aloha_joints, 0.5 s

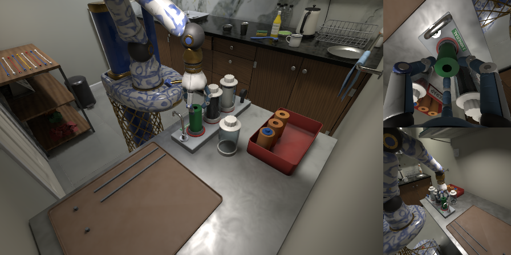R joints 65 26 71 125 -33 50 -90, 411 -30 161, 0 0 -100, -43 90 0, 50, tips 0 -34 146, 28 16 146, -29 16 146. Torso joints 577. Base. Camera 818 -453 582, -53 52 -67, 73 69 -4
[1.133, 0.455, 1.235, 2.183, -0.570, 0.879, -1.566, 0.35, 0.000, -0.034, 0.146, 0.028, 0.016, 0.146, -0.029, 0.016, 0.146, 0.577, 0.000, 0.000, 0.000]

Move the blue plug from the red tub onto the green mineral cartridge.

[1.184, 0.437, 1.295, 2.163, -0.537, 0.922, -1.562, 0.46, 0.000, -0.041, 0.147, 0.035, 0.020, 0.147, -0.036, 0.021, 0.147, 0.579, 0.000, 0.000, 0.000]
